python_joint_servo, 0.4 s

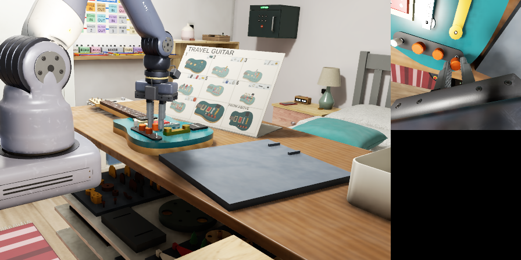R joints -13 33 109 -1 38 -20, 406 68 82, 0 0 -100, 55 -83 0, 20. Torso joints 526. Base. Camera -177 -810 354, 62 74 -26, 78 -63 4
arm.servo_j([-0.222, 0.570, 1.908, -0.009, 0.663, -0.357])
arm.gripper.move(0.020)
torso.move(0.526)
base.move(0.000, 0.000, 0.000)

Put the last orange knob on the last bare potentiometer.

arm.servo_j([-0.220, 0.574, 1.904, -0.009, 0.664, -0.358])
arm.gripper.move(0.014)
